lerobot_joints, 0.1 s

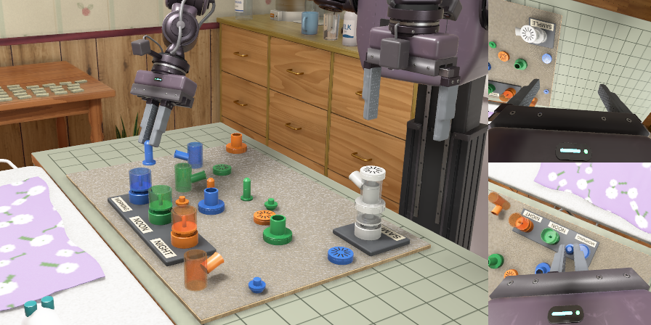R joints 109 48 -116 93 -53 -4 -56, 641 -232 1007, 49 10 -87, 20 -98 -1, 14. L joints 135 21 -142 76 -70 47 123, 579 237 1125, 0 0 -100, 18 98 0, 110. Torso joints 746. Base. Camera 1348 631 1371, -70 -62 -35, -67 74 1
{"right_j1.pos": 109.4, "right_j2.pos": 47.5, "right_j3.pos": -116.0, "right_j4.pos": 92.9, "right_j5.pos": -52.6, "right_j6.pos": -4.3, "right_j7.pos": -55.7, "right_grip.pos": 12, "left_j1.pos": 134.9, "left_j2.pos": 21.4, "left_j3.pos": -141.6, "left_j4.pos": 75.9, "left_j5.pos": -70.4, "left_j6.pos": 46.9, "left_j7.pos": 123.3, "left_grip.pos": 100, "t1.pos": 746.1, "forward.pos": 0.0, "left.pos": 0.0, "turn_left.pos": 0.0}

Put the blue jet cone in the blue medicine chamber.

{"right_j1.pos": 109.3, "right_j2.pos": 49.9, "right_j3.pos": -116.5, "right_j4.pos": 93.2, "right_j5.pos": -51.9, "right_j6.pos": -4.2, "right_j7.pos": -57.9, "right_grip.pos": 9, "left_j1.pos": 134.9, "left_j2.pos": 21.3, "left_j3.pos": -141.6, "left_j4.pos": 75.8, "left_j5.pos": -70.4, "left_j6.pos": 47.0, "left_j7.pos": 123.3, "left_grip.pos": 100, "t1.pos": 746.1, "forward.pos": -0.1, "left.pos": 0.1, "turn_left.pos": 0.0}
